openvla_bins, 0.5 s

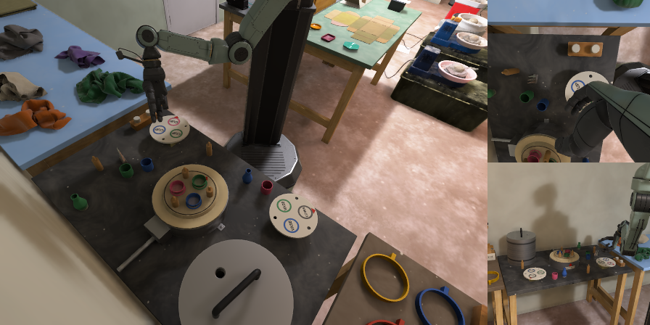R -329 -184 932, 22 94 -26, -17 30 94, 59, tips 19 17 149, 31 95 150, 8 96 150, -14 49 80. Base. Camera 816, 8 -63 -78

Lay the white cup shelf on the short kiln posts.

128 128 128 128 128 128 132 128 128 128 128 128 128 128 128 128 128 128 128 39 128 128
